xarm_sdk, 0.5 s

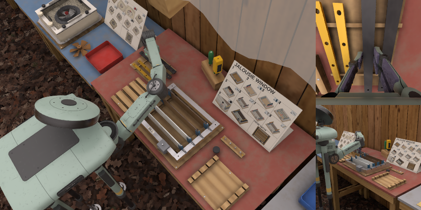R 765 330 30, 0 0 -100, 100 1 0, 26. Base. Camera 140 -767 1520, 25 47 -85, 77 -63 -12
arm.set_servo_cartesian([765.0, 329.8, 29.9, 179.7, 0.0, 90.6])
arm.set_gripper_position(186)
base.move(0.0, 0.0, 0.0)

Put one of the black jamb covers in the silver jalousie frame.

arm.set_servo_cartesian([757.1, 320.2, 88.7, 180.1, 0.2, 104.3])
arm.set_gripper_position(120)
